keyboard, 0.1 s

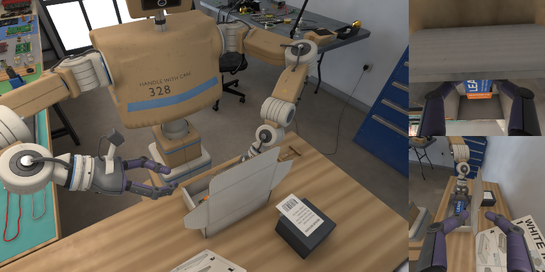R -88 391 285, 81 51 29, 43 -17 -89, 29, tips 0 -23 146, 0 23 146. L 86 681 441, -40 89 -22, 49 0 -87, 51, tips 0 35 146, 0 -32 147. Base. Camera 717, -2 69 72, 100 3 0

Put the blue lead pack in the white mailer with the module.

R> d15 f9 w1 i4 q1 l2 L> r2 z4 thumb 0 2 0 index 0 -3 0
